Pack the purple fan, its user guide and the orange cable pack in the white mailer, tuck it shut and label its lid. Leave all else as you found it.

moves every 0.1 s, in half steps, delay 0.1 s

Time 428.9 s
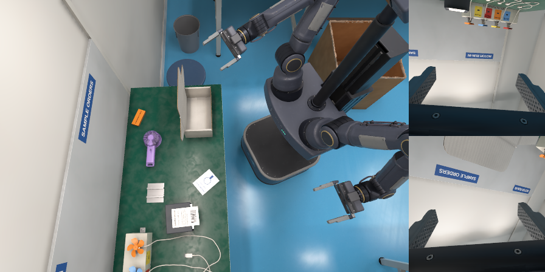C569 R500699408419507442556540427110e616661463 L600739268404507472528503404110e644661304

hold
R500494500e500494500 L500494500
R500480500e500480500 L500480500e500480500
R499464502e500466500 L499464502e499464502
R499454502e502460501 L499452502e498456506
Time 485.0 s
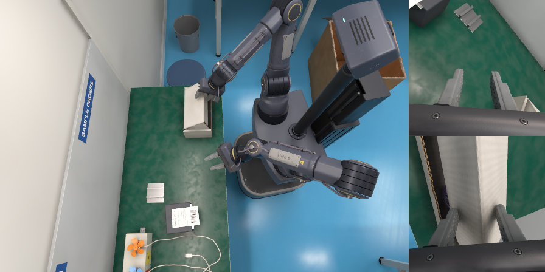C569 R487756393452588499412452498051e570674441 L495747309422562491451449570036e600672282

R506518502499500516500 L483510419526474496500
R506512502499500510500 L485514422526474496500
L487514427527474494500
R502504501 L489516427527474494500
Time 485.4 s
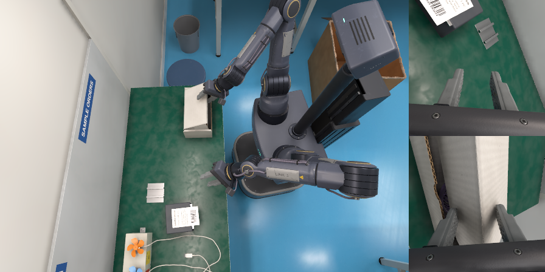C569 R488759393442581499419442498051e570676446 L491749294426567490439440551036e600672282

L490520430526474496500
L494524433526474496500
L494526433526472496500
L494526439525474495500
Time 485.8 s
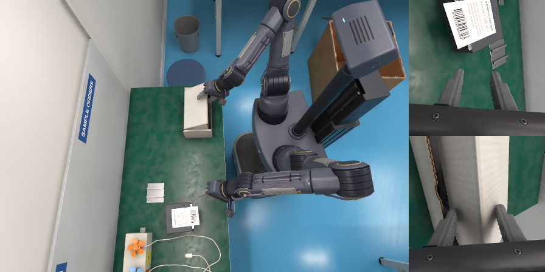C569 R489759393441581499419441498051e570676446 L488754276431572491428434522036e596672281

L495528442525476495500
L498524453522480496500
L498516466515484498500
L500508481509492499500
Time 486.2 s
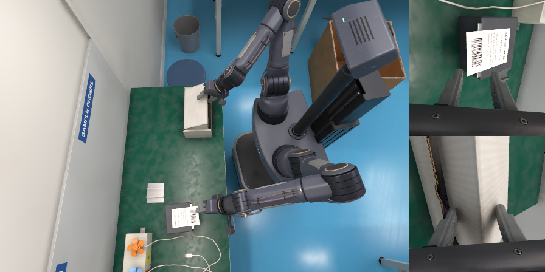C569 R489759393441581499419441498051e570676446 L487760264436576492424435497036e590673279

hold
hold
L501500503
hold
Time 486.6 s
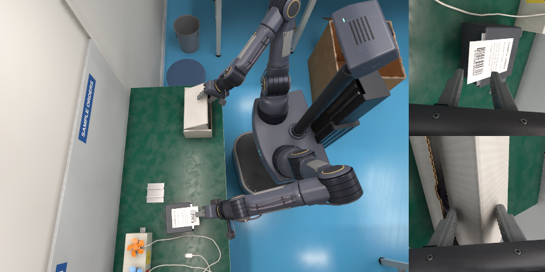C569 R489759393441581499419441498051e570676446 L487761261436577493424436492036e589674278

R501502503501500496505 L498506499
R504504501500500492500 L490514497
R506508502501500484500 L482524497
R510508503501500475500 L475532499
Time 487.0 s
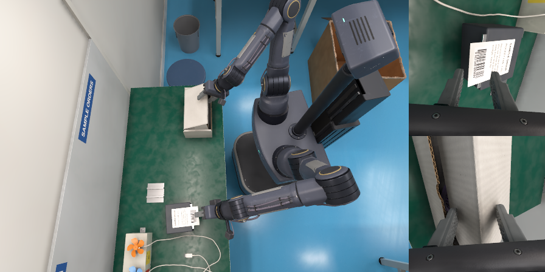C569 R489759393444583499417444498051e570676445 L485764261436577493424436492036e587674278

R510510503501500469500 L473534498
R510510503501500465500 L480526498
R510508501501500463500e498472407 L486514498
R512508502501500465500e490476405 L492500500
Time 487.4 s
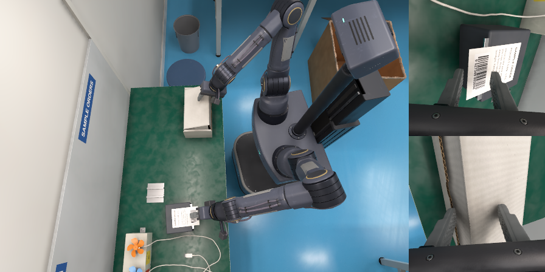C569 R491761393464593500407464497056e570672435 L480770260437577493424436492036e579676275

R510508501501500465500 L494486500
R508510502501500463500 L494474500
R506512502501500465500 L496474501
R506514502500502466500
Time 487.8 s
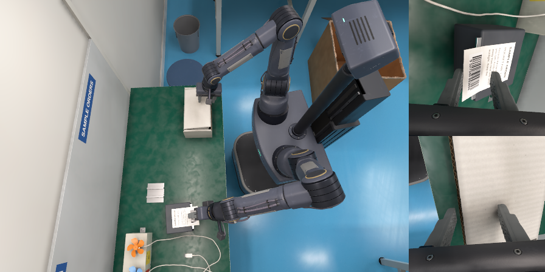C569 R492763393489599500401489497056e566668417 L478767260436577493424436492036e578676276

R504514501500502473500
R502512501500500481500
R501510503500500487500
hold
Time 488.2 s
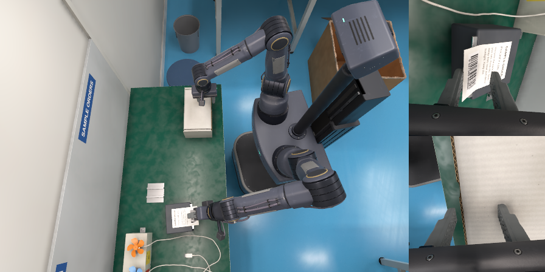C569 R493765393507600500400507497056e557669407 L478766260437577493424436492036e578676276

hold
hold
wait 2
L501498504
hold
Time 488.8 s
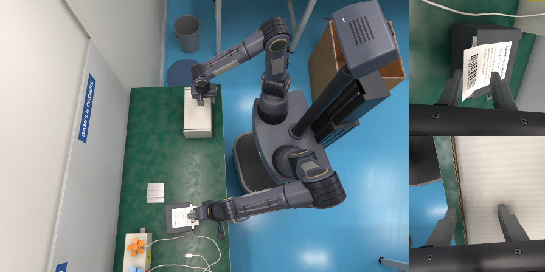C569 R493766393508600500400508497056e555670406 L478766260436577493424436492036e578676276

hold
hold
L500498500500500500464
hold
hold
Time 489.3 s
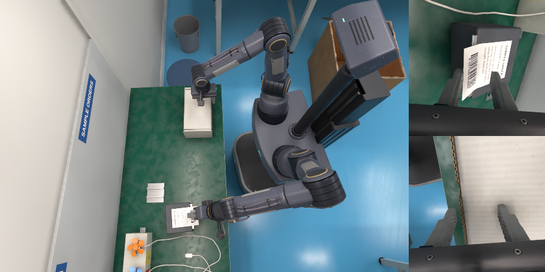C569 R493766393508600500400508497056e555670406 L478766260436577493424436492036e578676276

hold
hold
L497504501
R499492502498500499500 L502496501
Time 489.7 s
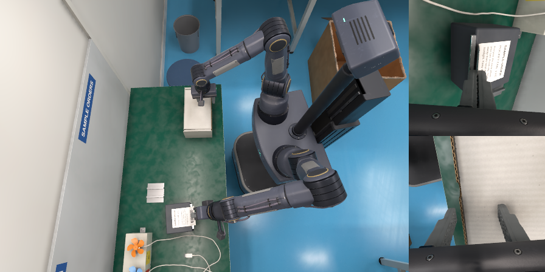C569 R493766393508600500400508497056e555670406 L478766260436577493424436491000e579676276

R496476505496500501500 L506480502500500500500
R490464512489500503500 L510458503
R483462520479502506500 L513446504
R475468526470502508500 L513444504
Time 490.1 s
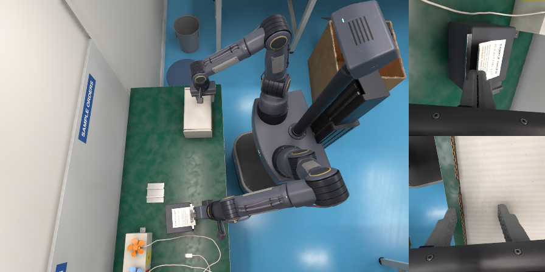C569 R491762394508600496400507497056e557669410 L479762261436577493424436491000e581675277

R470476528466500508500 L511450505
R468484528463500510500 L504458520501506503500
R471488526463502510500 L496464547503516503500
R474492521470502508500 L490470572505524506500
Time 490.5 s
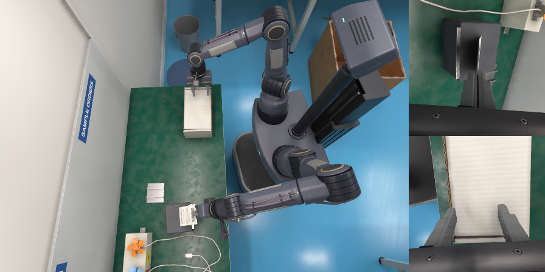C569 R485756399502596472400501496056e557670420 L481751263436576494424435492000e588673279

R483494516479500506500 L484472591508530509500
R491496510488500505500 L485474602510536509500
R498498506 L485476602508536509500
R502500501498500499500 L484478604507536511500
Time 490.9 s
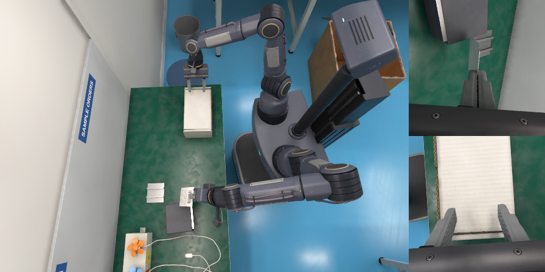C569 R481755403498590457400496497056e554671422 L477745281433573512427432505000e590673279

L486480598510536509500
L489480595510538509500
R502498501 L492480594510536509500
L494484592508536509500
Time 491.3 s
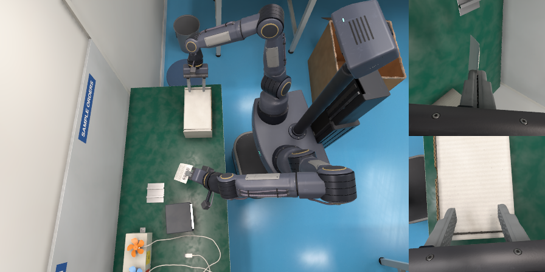C569 R481755403498590456400496497056e554671422 L474741302434567535436426520000e586674278

L495484591507536511500
L497486589509536511500
L500488586510538509500
L504492581508536509500
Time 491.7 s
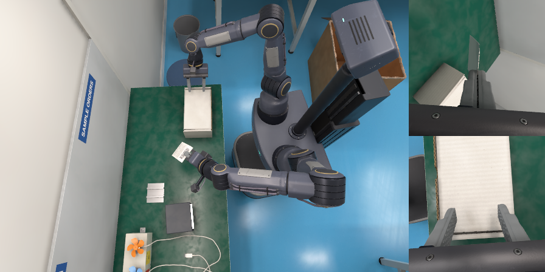C569 R481755403498590456400496497056e554671422 L473738322442560555448420531000e579676276

L507494584510536509500
L509496585509536511500e449528482
Re498500493 L512502581508536509500
L513506579508536509500
